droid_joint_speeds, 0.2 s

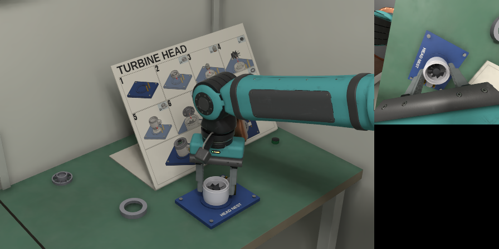R joints 14 -26 134 0 72 56, 369 -76 46, 0 0 -100, 94 34 0, 58. Camera -79 820 787, 43 -75 -50, -87 -50 -1

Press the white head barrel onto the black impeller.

[0.00, 0.01, 0.03, 0.00, -0.04, 0.00, 0.55]
